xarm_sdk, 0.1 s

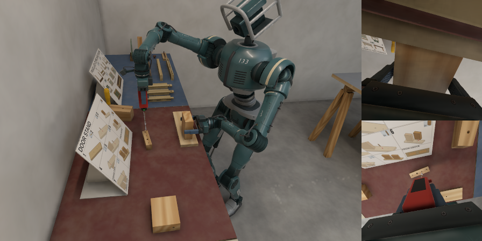R 552 -157 264, 0 -1 -100, -49 -87 1, 42. L 363 -66 81, 87 -49 0, 49 87 0, 110. Base. Camera 1023 692 822, -52 -63 -58, -78 62 3
right.set_servo_cartesian([551.8, -156.7, 264.4, 179.6, -0.5, -29.3])
right.set_gripper_position(323)
left.set_servo_cartesian([363.0, -65.9, 80.6, 166.9, 89.8, 137.7])
left.set_gripper_position(849)
base.move(0.0, 0.0, 0.0)

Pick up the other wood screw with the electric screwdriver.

right.set_servo_cartesian([552.0, -156.1, 289.8, 179.6, -0.6, -29.3])
right.set_gripper_position(247)
left.set_servo_cartesian([354.7, -61.2, 119.3, 167.8, 89.9, 138.7])
base.move(-0.1, 0.1, 0.0)
